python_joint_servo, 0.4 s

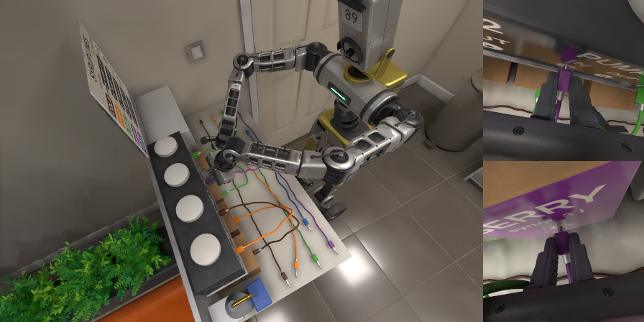R joints 89 32 -112 81 -110 43 -115, 608 -152 908, 50 14 -85, -2 -98 -18, 15. L joints 99 8 -94 52 87 -62 50, 663 7 1090, 50 -24 -83, -3 -97 26, 15. Torso joints 446. Base. Camera 661 432 1821, -16 -50 -85, -88 47 -12
right.servo_j([1.560, 0.566, -1.948, 1.406, -1.923, 0.757, -2.002])
right.gripper.move(0.015)
left.servo_j([1.722, 0.137, -1.639, 0.915, 1.513, -1.077, 0.868])
left.gripper.move(0.015)
torso.move(0.446)
base.move(0.000, 0.000, 0.000)

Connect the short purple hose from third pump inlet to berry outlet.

right.servo_j([1.547, 0.538, -1.941, 1.338, -1.912, 0.738, -2.030])
right.gripper.move(0.000)
left.servo_j([1.707, 0.099, -1.632, 0.827, 1.511, -1.054, 0.821])
left.gripper.move(0.000)
